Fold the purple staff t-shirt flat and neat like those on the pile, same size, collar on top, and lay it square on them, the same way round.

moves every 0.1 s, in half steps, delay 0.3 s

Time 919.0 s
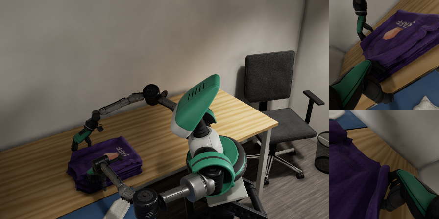C530 R376786628498600499415498447048t515515625i521578626m504577625r487572622l472574609e475717662 L413785563503600496552495415070t515496625i521411625m504411625r488410622l473408608e474737478

Ri500499500
hold
Rm500499500
hold
Rt500502500i500499500
Rl500499500 Li500498501
Rr500499500
Ri500499499m500499500
Rl500499500
Li499499499
Ri500499500 Li499500499
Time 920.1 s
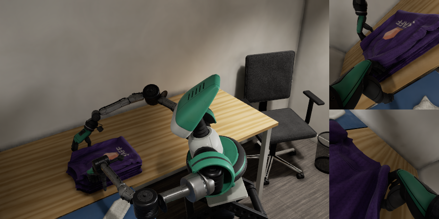C530 R376786628498600499415498447045t514516625i521577626m504575625r487571622l472573609e475717662 L413785563503600496552495415070t515496625i521410626m504411625r488410622l473408608e474737478

hold
Li500501500
Rr500499500
hold
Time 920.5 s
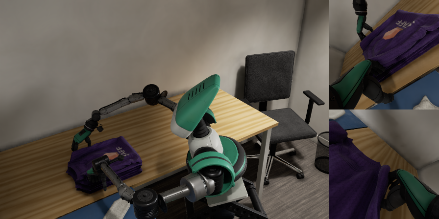C530 R376786628498600499415498447043t514517625i521576625m504575625r487570622l472572609e475717662 L413785563503600496552495415070t515496625i520410625m504410625r488410622l473408608e474737478

hold
R498500501 L503500498i501500500
R496498505t501502499 L506498494
R495496510 L507496489
R492494514t500501500 L509494488
R491494517 L511494487
R491494517 L511494484
